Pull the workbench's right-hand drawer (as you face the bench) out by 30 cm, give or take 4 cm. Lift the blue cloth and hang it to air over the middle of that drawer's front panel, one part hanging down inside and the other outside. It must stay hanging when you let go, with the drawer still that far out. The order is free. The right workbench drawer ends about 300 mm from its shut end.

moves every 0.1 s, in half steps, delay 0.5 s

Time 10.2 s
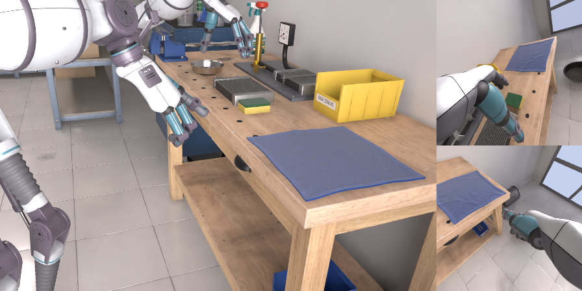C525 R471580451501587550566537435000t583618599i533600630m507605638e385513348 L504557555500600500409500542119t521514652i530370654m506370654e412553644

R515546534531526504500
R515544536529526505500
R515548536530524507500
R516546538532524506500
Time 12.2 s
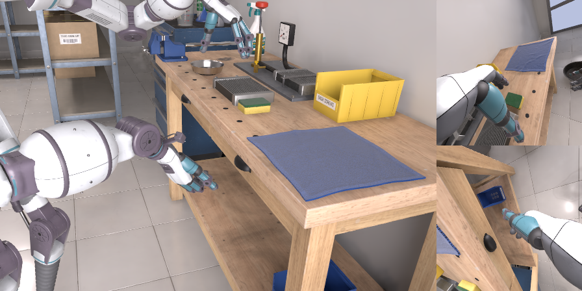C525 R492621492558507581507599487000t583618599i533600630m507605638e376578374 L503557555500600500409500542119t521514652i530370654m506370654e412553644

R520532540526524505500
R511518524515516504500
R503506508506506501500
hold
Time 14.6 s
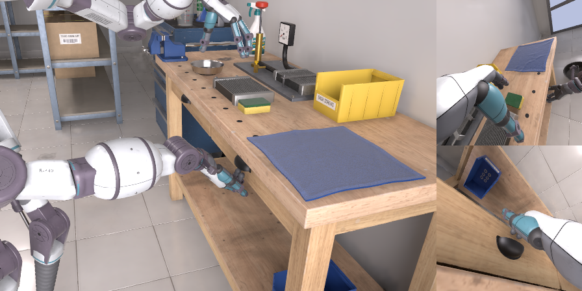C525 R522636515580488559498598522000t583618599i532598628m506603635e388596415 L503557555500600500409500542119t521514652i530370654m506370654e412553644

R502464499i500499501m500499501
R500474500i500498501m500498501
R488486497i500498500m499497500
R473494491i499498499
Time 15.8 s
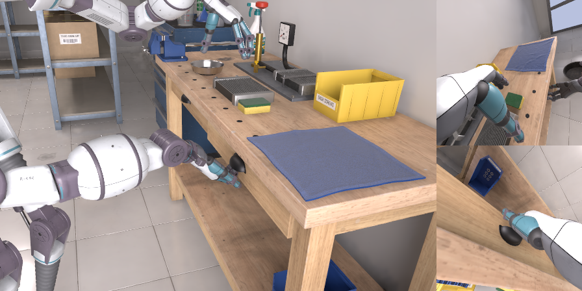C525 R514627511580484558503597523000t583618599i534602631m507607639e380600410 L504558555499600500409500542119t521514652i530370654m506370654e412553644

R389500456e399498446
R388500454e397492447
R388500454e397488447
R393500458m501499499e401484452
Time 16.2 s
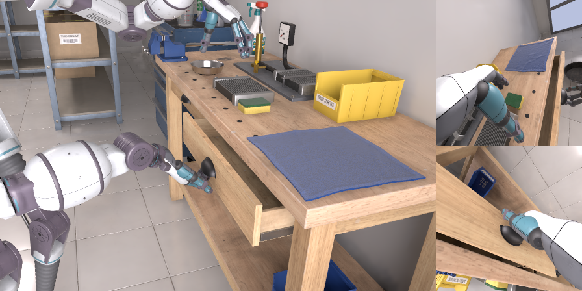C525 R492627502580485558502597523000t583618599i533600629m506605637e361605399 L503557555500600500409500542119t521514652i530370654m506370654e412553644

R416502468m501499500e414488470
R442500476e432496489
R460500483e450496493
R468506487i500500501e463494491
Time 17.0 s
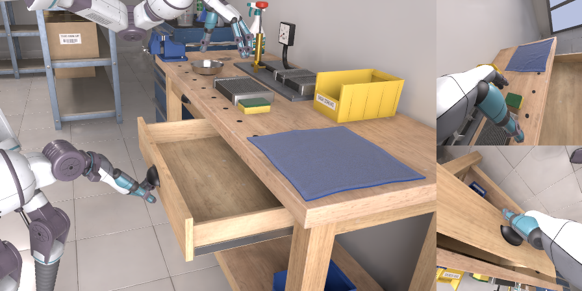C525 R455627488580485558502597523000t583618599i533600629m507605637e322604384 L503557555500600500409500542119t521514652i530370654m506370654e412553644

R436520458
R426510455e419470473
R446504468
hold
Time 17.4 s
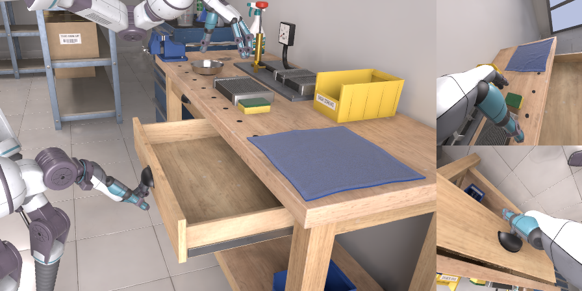C525 R450633487580485558502597523000t583618599i533600630m507604637e316604385 L503557555500600500409500542119t521514652i530370654m506370654e412553644

hold
L503502500
hold
hold
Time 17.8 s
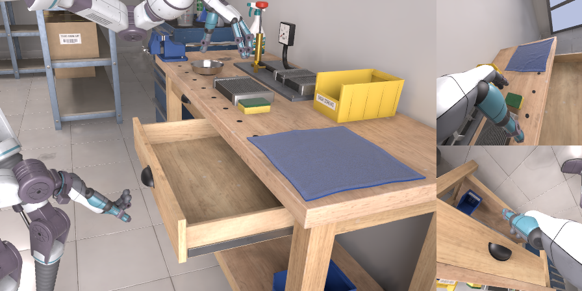C525 R437637479580485558501597523000t583618599i533601630m506605637e303599380 L503557555500600500409500542119t521514652i530370654m506370654e412553644

Rt503497502i500501503m500500501
Rt514473517i499506513m500503504
Rt508435540i498517522m500511511
Rt474403551i498527518m500519514
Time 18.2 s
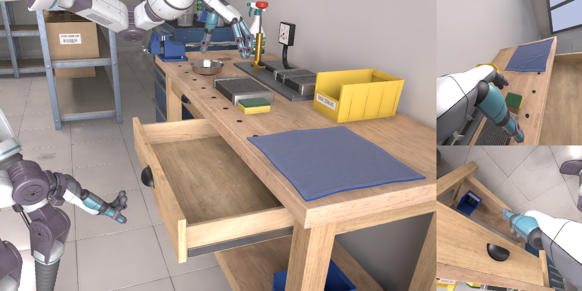C525 R437637478580485558502597523000t583618599i533601630m506605637e300598380 L504557555500600500409500542119t521514652i530370654m506370654e412553644

Rt431396537i498521509m499519512
Rt437429516i499508502m500510505
Rt458464500i499500501m500506503
Rt484485496i500499500m500503501
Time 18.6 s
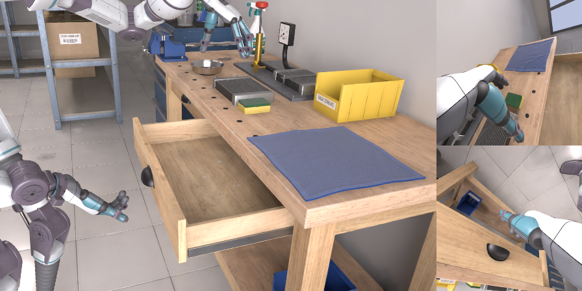C525 R436637478580485558502597523000t591604609i532606639m506607640e300598380 L503557555500600500409500542119t521514652i530370654m506370654e412553644

Rt491494498
R499494496497498500500t495503500i500499500m500497500 L500500497t500498501i500502501m500502500
R500468480488490494500i500499500m500495500 L508504487500494500500t500496501m500501500
R502440463477480490500t499507501i500497499m500494500 L513508475500490500500t500490503i500506502m500504501
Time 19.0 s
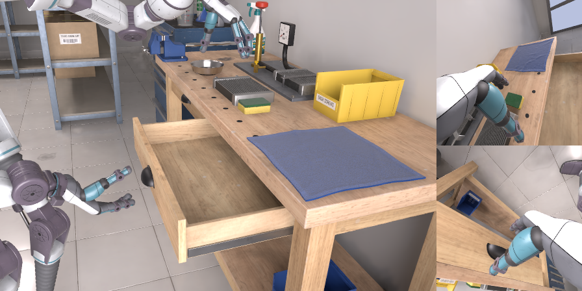C525 R436637478580485558502597523113t533495655i530630653m506627653e300598380 L503557555500600500409500542119t521514652i530370654m506370654e412553644

R505424454473474488500t500506500i500495499m500492500 L517510467500488500500t500499500i500502500m500503500
R503424455473472488500t500507500i500495499m500491500 L517510467500488500500t500495501i500502501m500501500
R502424456472472486500t500508500i500493499m500489500e549412413 L515510471499486498500t500487502i500507502m500503500
R503424458470472487500t500509500i500492500m500489500e547410419 L514508472499486498500t500498500i500498499m500502500
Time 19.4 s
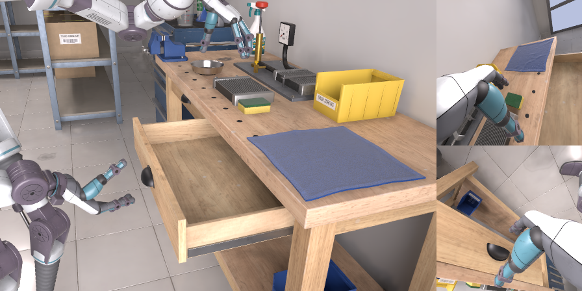C525 R436636478579486559502598521116t522490653i530623655m506628654e300598379 L503557554500600500409500542119t521512652i530372654m506371654e412553644

R507426457470472487500t500510500i500490500m500489500e544412429 L514508469499488498500t500501499i500500499m500504500
R513430458472472486500t500511500i500490500m500489500e543418440 L517508467499488498500t500503498i500497498m500504499
R520434460472472486500t500511500i500489500m500489500e544426449 L517512467500488500500i500496498m500504500
R527438462472474486500t500511500i500489500m500489500e545434461 L517510470500488500500t500497500i500497498m500505500
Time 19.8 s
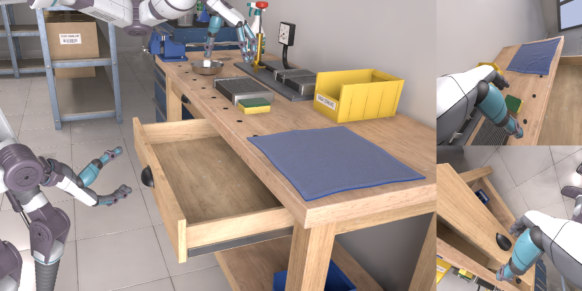C525 R436621469567492574508600504099t521498653i530617655m506618654e308585363 L507559548499600501406499534111t521506654i530377656m506373655e418548643

R535442466473474488500t500510500i500489500m500489500 L517508470499488498500i500501498m500505500
R540446467472472489500t500509500i500495500m500495500 L514508469499486498500t500492501i500495499m500502500
R547452469472472489500t500502500i500495500m500496500 L514510469500486500500t500482501i500502500m500504500
R555458471472474486500t500502500 L516510468500488500500t500498499i500494498
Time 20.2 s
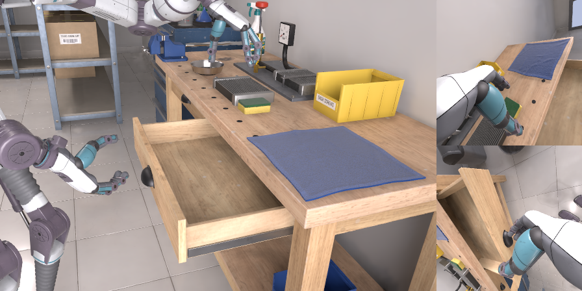C525 R437607461552503586518597485074t521510653i530605655m506604655e316568349 L510561542500600500403500524103t522503653i530382657m506378654e425547640

R563462475472474486500t500499500i500498500m500499500 L516510468500488500500t500501499i500500498m500505500
R570466477470474487500t501507499i500495499m500497499 L517510470500488500500t500504499i500502498m500505500
R576470480470474487500t500501500i500500499m500499500 L517508470500488500500t500499500i500507500m500505500
R580474480473474488500t500503500i500499500e583474507 L516510468499488498500t500496500i500509500m500505500
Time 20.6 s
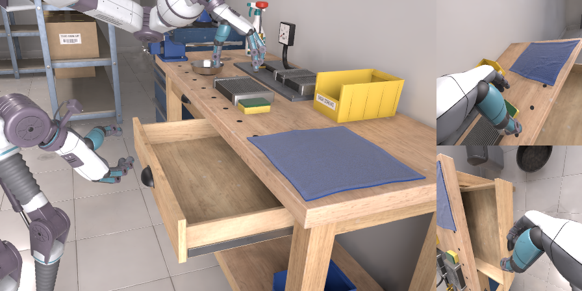C525 R444596454536518592530591471051t521522653i530594655m506593655e326556342 L513563536500600500401500515096t522498654i530379656m506383654e432552633

R580474480473474488500t500499500i500502500 L514510469499488498500i500510500m500504500
R582474478470476487500 L515510471500486500500t500492500i500504500
R581474481470476487500i500501500 L515508471500486500500t501481499i500509500m500507499
R582476483472474486500 L517508470500488500500t500499500i500502500m500503500
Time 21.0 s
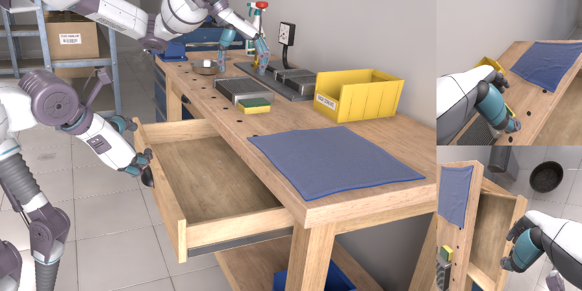C525 R456589449521534592544580460045t522525653i530589654m506591654e339550341 L516565529499600500400499506089t522494653i530382654m506388654e438557624

R582476483472474486500 L516510468500488500500t500501500i500504500m500504500
R581476481472476486500 L516510468500488500500t499504500i500505500m500503501
R580474482470476487500 L515508471500488497500i500505500m500504500
R578476484470476487500e571460527 L515510471502488499500t500496500i500505500m500505500
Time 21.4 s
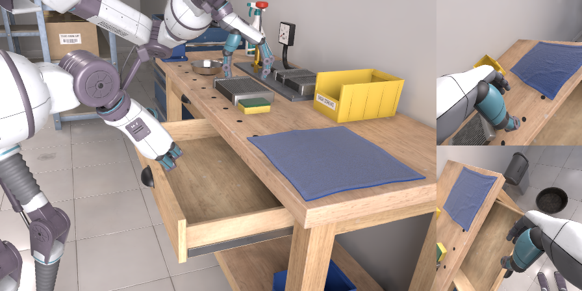C525 R472585444508551586558567455046t522525653i530590654m506591654e356545343 L520567523500600500400500497076t522488653i529391655m506393654e443562615

R579476485472476486500e569458528 L514508469500486500500m500501500
R580476482472476486500 L516510468500486500500t500490499i500506499m500503499
R581484484472474486500 L516512468499488498500t499500500i500502500m500501500
R582484486471474485500 L517510470499488498500t500498500i500504500m500505500
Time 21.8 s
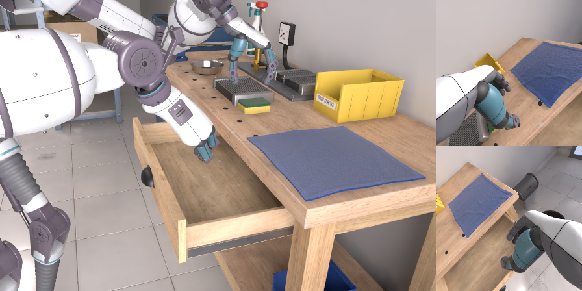C525 R489580440498566575572553455046t522525653i530591654m506591654e372540347 L523569516499600500401499488066t522485653i529398655m506399655e448566606

R581494491471476485500 L517512470500488500500t500499501i500504501
R581500494472476486500 L516516468500488500500t500496500m500505500
R583512497472476486500 L515522466500490500500t500498500i500502500m500501500
R584516499472476486500 L517526467502492499500t501489499i500507499m500504500
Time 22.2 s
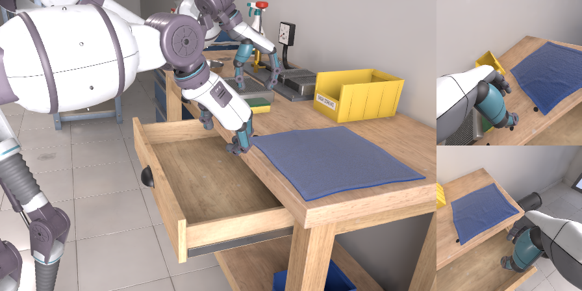C525 R504576436492580559584538461046t522524653i530591654m506591654e386532353 L526571510500600500402500479055t522478653i529403654m506402654e452568597

R582528503472476486500 L517532467t500499500i501501499m500501500
R584532504472476486500 L519538466t500497500i500504500m500502500e503508475
R585538506472476486500 L518540464t499504500i500498500m499500500
R586540508474476485500 L519542463
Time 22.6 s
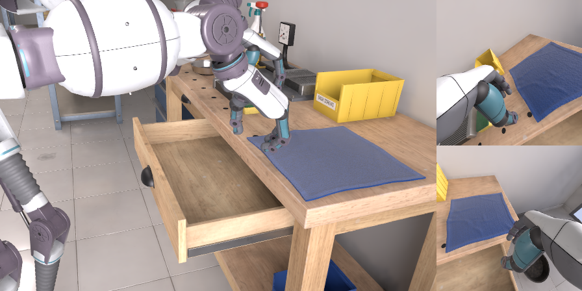C525 R521575433490591540593523472046t522524653i530591654m506591654e399526361 L529574504500600500404500470049t521477653i529407655m506407654e455570588

R586546508474476485500 L518546464
R578542506475480487500 L517542467
R548526507483488490500 L510524480
R517510502
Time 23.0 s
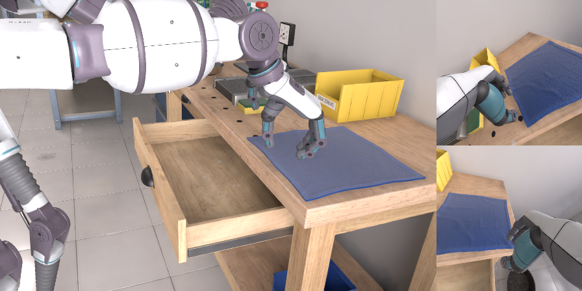C525 R539581432492598520598511486046t522524653i530591654m506591654e411524373 L533581497500600501405500468043t522473653i530411654m506409654e456573581

L497496500
hold
R498502501502500499500
L503502500
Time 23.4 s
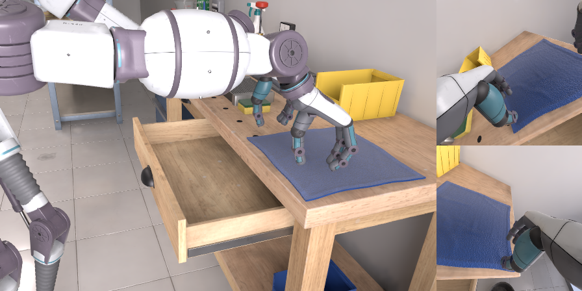C525 R555589432498600501600502500046t522524653i530591654m506591654e422525389 L537589489500600501405500468046t521475653i530409654m505409654e456575575

L503504500
hold
L500500500
hold
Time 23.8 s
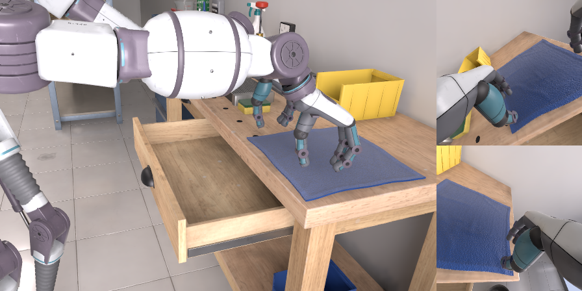C525 R556589432500600500600500501046t522524653i530591654m506591654e423525391 L537589489500600501405500468046t521475653i530409654m505409654e456575574

hold
R502508499 L501506502
R508536491 L499534516
R512564483 L498562527
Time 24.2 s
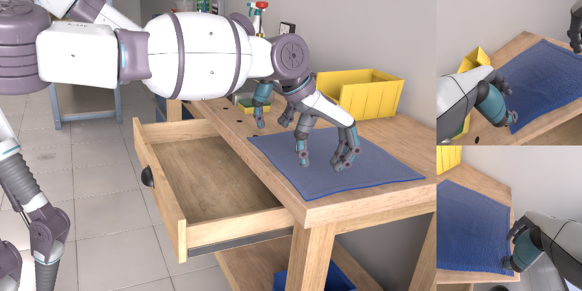C525 R556589432500600500600500501046t522524653i530591654m506591654e423525391 L537590489500600500405500468046t521475653i530409654m505409654e456576574

R512566486 L498564524e476518531
R508544494 L501544512e487508520
R503528498 L502530503
R498526497 L497526500
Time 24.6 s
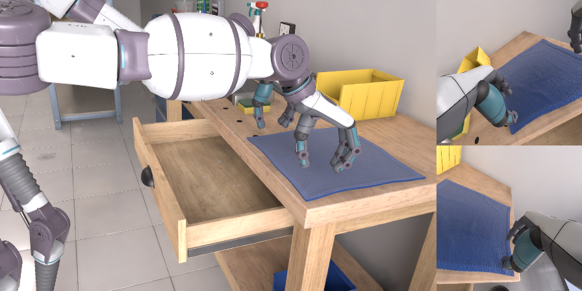C525 R556590432500600500600500501046t522524653i530591654m506591654e423525391 L537590489500600500405500468046t521475653i530409654m505409654e456576574

R499528498 L500526500m501499501
Rm499501501 L503526500t500501501
Rt499499501
Lt499502501i501499501
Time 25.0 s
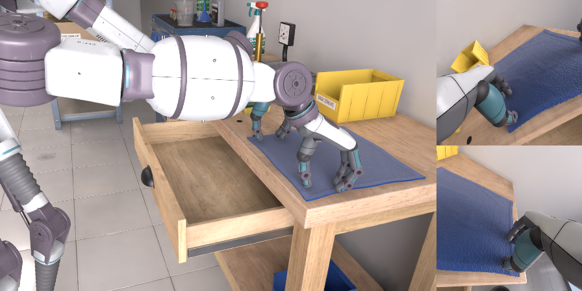C525 R559601430500600500600500501046t522524653i530590654m506590654e424531395 L537601493500600500405500468046t521476653i529409654m505409654e452579579

Rt500500501m500499501 Lt499501501i500500501m500501501
R503518498i501500500m501500500 L503518498m499500500
R503510498t501511498i500493499m500496499 L503510498t500489498i500507498m500504499
R502508496t502523495i500485497m500492498 Lt501477495i500515497m500509498
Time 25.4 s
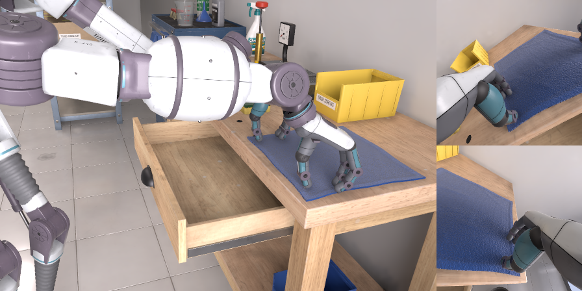C525 R558601430501600500600499501046t521525653i529592654m506591654e424531395 L537601493501600500405500468045t522474653i530409654m506409654e452579579

Rt503532491i500480495m500489497 L503510500500500500500t503468491i500520495m501511497
Rt502525492i500483496m500490498 Lt502474492i500516496m500510498
R500504500t501515495i500488497m500492499 Lt501484495i500512497m500508499
Ri500491499m500494500 Li500510497m500507499
Rt501510497i500490498m500495500 Lt500490497i499511497m500506499
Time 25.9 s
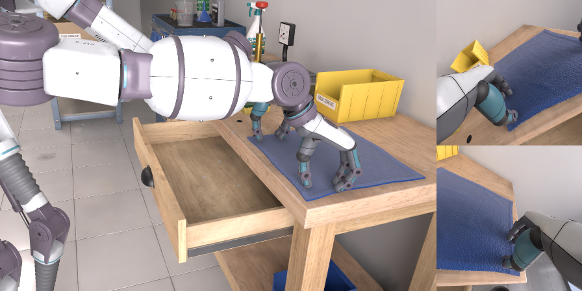C525 R558601430500600500600500501039t522530653i530589654m506589654e424531395 L537601493500600500405500468038t522470653i530412654m506411654e452579579

Rt501512496i500488497m500495499 Lt500488496i499513496m500506499
Rt501514495i499487496m500494499 Lm500506499
Rt501515495i499486496 Lt501486495i500514496m500507499
Ri499485495m500495499 Li500515496
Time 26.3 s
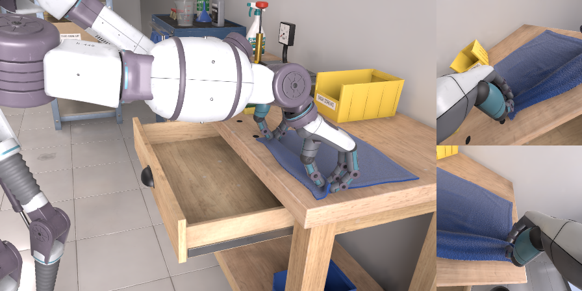C525 R558602430500600500600500501003t523552647i530575651m506577651e424531395 L537602493501600500405500468002t524447647i530426652m506423652e452579579

Rt501516494i500484495m500495499 Lt501485494i500515495m500507498
Rt502517493i500483494m500494498 Lt501483493i500516494m500507498
Rt502518493 Li500516494m501507498
Ri500483494 Li500517494m501507498
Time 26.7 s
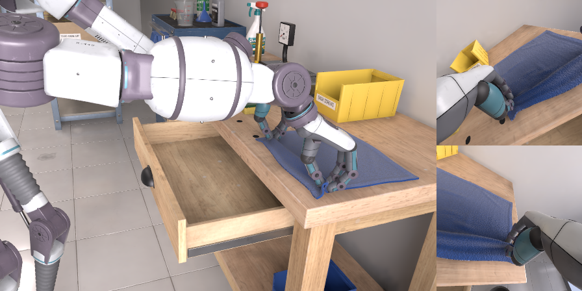C525 R558601430500600500600500501000t523553648i530574652m506572651e424531395 L537601493501600500405501468000t523446648i529427652m506426652e452579579

Lt501482493
R499500498t501519492i500482493m501494498 L496500498m500507497
R485468496501500504500t501519492 L484468495501500504500t501481492i499517493m500508497
R471430492502498506500 L471430492502500506500t501481492i498518493
R463398488504498505500i499481493m500494498 L463402491505500506500m500509497e530470483
R457398490505498506500 L458402491505498506500t502482492e532466479
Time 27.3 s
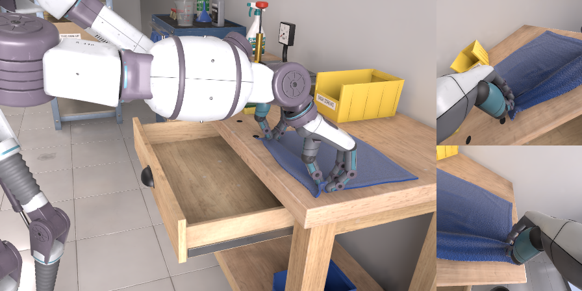C525 R558601430501600500600499501000t523553649i530574653m505570652e424531395 L537601493501600500405501468000t524446649i530429653m506429653e452579579

R464410492505498506500t501520492 L464414492505498506500i500515494e535460486
R472426493503498508500t501521491i499481493m501493498 L473428491m501509496e551422514
R477436492 L477436492505500506500t503480491e565376543
R475430494502500506500i499480492 L476432495503500508500i499516493e567350549
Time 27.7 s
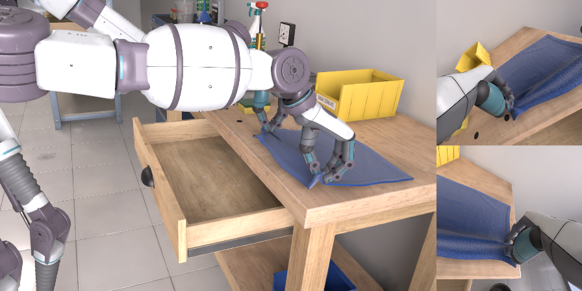C525 R555592429498600501600502502000t524553650i530573654m506570652e422527390 L534592492499600500405499468000t523444649i530433652m506430653e453578578

R470424493504500505500t501522490m500493497 L472426496503498508500e555352539
R465426494505498506500i499480492 L466426495502498509500e545360529
R460428497505498506500 L460426497502498509500e534364525
R454440502504498509500 L452438503503498510500e524370525
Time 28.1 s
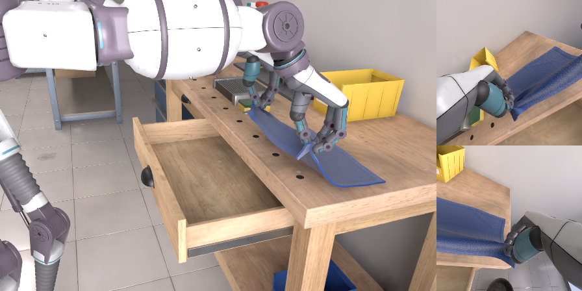C525 R547575427494600503600505503000t524552650i530573654m506569653e419519382 L526575491496600503406497467000t523445649i530433653m505431654e461568577

R444450512506498511500 L443452511506498511500e515376524
R433470521509496516500 L430470520509498516500e508386524
R420494530512496519500 L417492530510496520500e499406526
R418508537513496520500 L412508536511494522500e493422528
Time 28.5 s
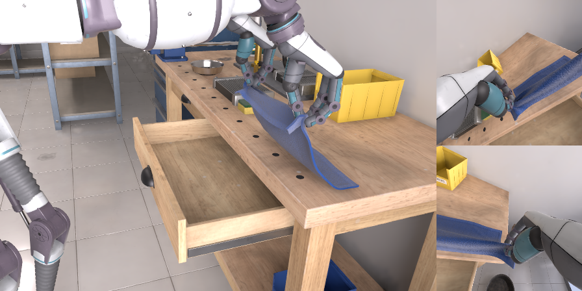C525 R541560426492599506600508504000t524552650i530573654m506568653e416511376 L520560490492599506406494466000t523444650i530433653m505430654e472539585

R418522547511494522500 L410524543512494523500e491434527
R421532552511494522500t501523490 L415532550512496523500e486438528
R426536558512496519500 L422534556510496520500e481438537
R434532562510498517500 L433530561509496516500e476434541
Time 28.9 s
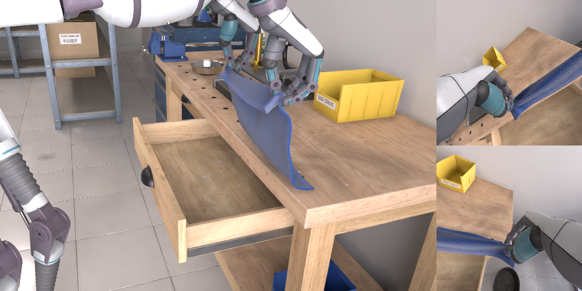C525 R528552430484598510599516506000t524552650i530573654m506568653e411507371 L507552493484598511407489464000t523444650i530433653m505430654e476514589

R439538566509496516500i499480492m501493497 L439536566509496516500e474442542
R449534569507496512500 L447532570508498514500e470444543
R453538571507498512500 L451536572508498514500e470460543
R454536572507498512500 L456534571507496512500e469484549
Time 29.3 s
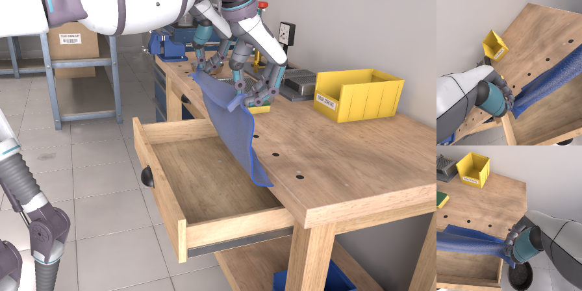C525 R511556440470594517595528511000t524552651i530572654m506568653e407510366 L488556502471594518411480460000t523445650i530433653m505430654e474500595

R453536571507498512500i498480492 L454536572507496512500e469512551
R460530563507498510500 L460530563506498511500e471520547
R476518538505498506500 L476518538
L491506512
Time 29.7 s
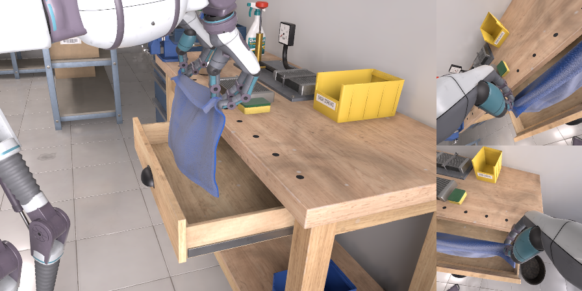C525 R499563454462590521592536514000t525552651i531572654m506567653e406515366 L476563516462590522414474457000t523445650i530433653m505430654e469488604

hold
hold
R502502499
L500500503
